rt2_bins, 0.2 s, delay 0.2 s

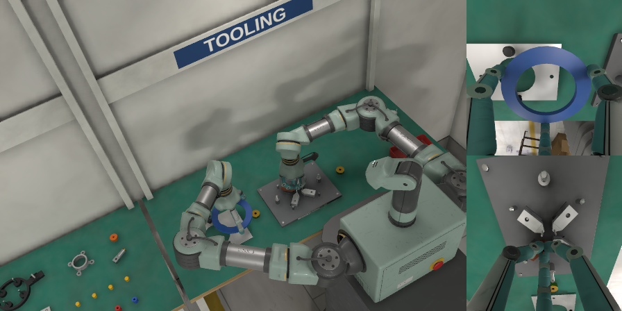R 479 77 52, 0 0 -100, -81 59 0, 0, tips 0 -8 146, 6 3 146, -6 4 147. L 472 331 80, 0 0 -100, 50 -87 0, 138, tips 0 80 147, 66 -36 148, -66 -36 148. Base. Camera -482 547 1535, 62 -18 -76, -45 -88 -16

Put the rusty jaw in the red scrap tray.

0 122 100 136 128 128 128 255 128 127 129 129 129 129 127 128 129 128 128 128 128 128 128 35 128 128 128 129 128 128 128 128 128 128 128 128
